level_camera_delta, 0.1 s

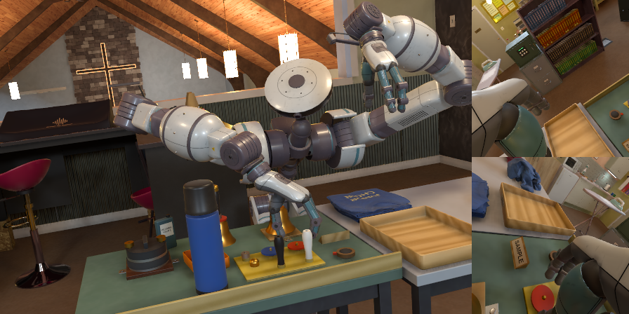R 102 430 1116, 0 100 -1, 89 -1 -45, 55, tips 21 20 153, 33 95 154, 9 95 154. L 368 139 1212, 0 100 0, -19 0 98, 119, tips 21 14 152, 30 -130 154, 6 -130 154. Base. Camera 483, -2 19 98, 99 11 0

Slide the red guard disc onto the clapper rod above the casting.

R500513500500500500501t500500500i500500500m500500500 L500500500 B500500500
